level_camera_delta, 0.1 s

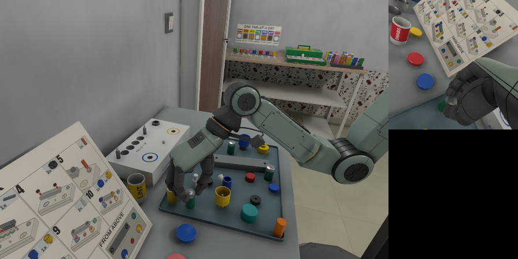R 8 423 438, 0 100 0, -93 0 -36, 18, tips 20 38 148, 31 75 150, 8 75 150, -13 48 74. Base. Camera 1291, 2 49 87, 100 -4 0

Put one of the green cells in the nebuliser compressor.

R490465508500506500485t501510498i499494499m500496498r500500497 B500500500
